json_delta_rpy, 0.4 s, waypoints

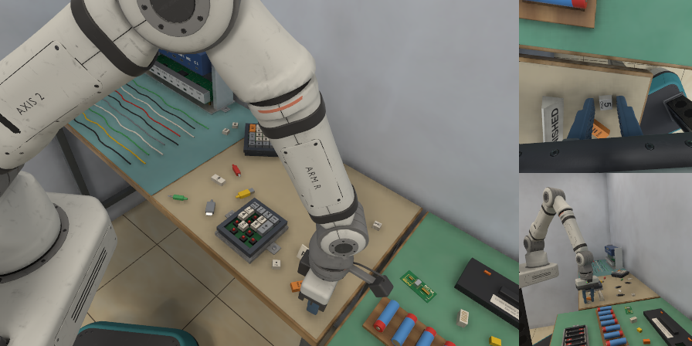R 79 -513 838, 0 0 -100, -90 43 0, 28. Base. Camera -259 -408 1479, 72 3 -69, 9 -100 4

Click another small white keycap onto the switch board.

{"arm": {"position": {"x": -0.1, "y": 0.2, "z": 0.1}, "grip": 0.13}}
